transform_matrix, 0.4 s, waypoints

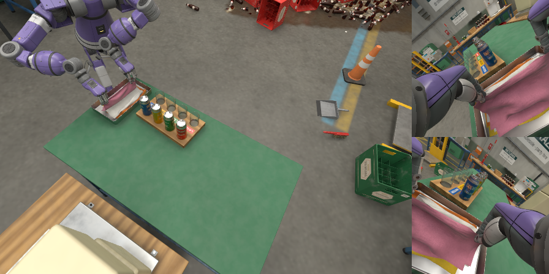R 536 -192 91, 11 5 -99, 93 34 12, 0, tips 15 37 125, 17 51 126, 4 50 126, -13 47 122. L 462 -14 92, 13 5 -99, -93 -34 -14, 0, tips 15 -44 125, 22 -55 127, 4 -54 125, -12 -47 122. Base. Camera 1471 -251 1035, -40 35 -85, 57 82 6
right matrix: -0.348 0.931 0.113 0.536 0.938 0.345 0.045 -0.192 0.003 0.122 -0.993 0.091; gripper: 0.000; thumb: 0.015 0.037 0.125; index: 0.017 0.051 0.126; middle: 0.004 0.050 0.126; ring: -0.013 0.047 0.122
left matrix: 0.346 -0.929 0.132 0.462 -0.938 -0.342 0.055 -0.014 -0.006 -0.143 -0.990 0.092; gripper: 0.000; thumb: 0.015 -0.044 0.125; index: 0.022 -0.055 0.127; middle: 0.004 -0.054 0.125; ring: -0.012 -0.047 0.122
base: 0.000 0.000 0.000

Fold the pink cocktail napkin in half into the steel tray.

right matrix: -0.348 0.925 0.152 0.553 0.938 0.343 0.057 -0.184 0.000 0.163 -0.987 0.076; thumb: 0.018 0.060 0.116; index: 0.019 0.036 0.120; middle: 0.005 0.044 0.123
left matrix: 0.346 -0.922 0.171 0.479 -0.938 -0.339 0.070 -0.007 -0.007 -0.184 -0.983 0.077; thumb: 0.017 -0.070 0.115; index: 0.019 -0.038 0.120; middle: 0.005 -0.048 0.122; ring: -0.012 -0.048 0.122
